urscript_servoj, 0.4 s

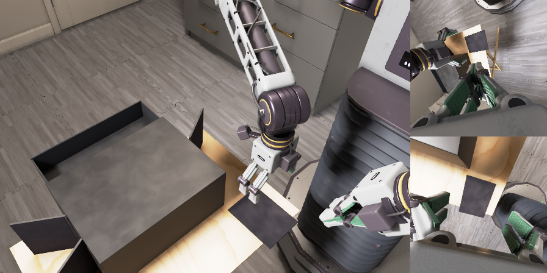R joints 113 38 -120 112 101 -70 -23, 495 -120 812, 0 -1 -100, -100 -1 0, 112. L joints 89 46 -77 105 -74 76 -119, 549 60 965, 3 -49 -87, -4 87 -50, 0. Torso joints 207. Camera 913 151 1489, -44 -51 -74, -76 66 -1
servoj([1.9689, 0.6698, -2.0979, 1.9624, 1.7634, -1.2184, -0.4089]) # right
rq_move(0) # right
servoj([1.5526, 0.8098, -1.3450, 1.8258, -1.2865, 1.3198, -2.0796]) # left
rq_move(255) # left
set_torso([0.207])

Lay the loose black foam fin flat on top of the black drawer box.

servoj([1.8423, 0.5902, -2.1732, 1.9014, 1.6470, -1.0750, -0.3686]) # right
servoj([1.5509, 0.8109, -1.3455, 1.8271, -1.2869, 1.3179, -2.0803]) # left
set_torso([0.208])
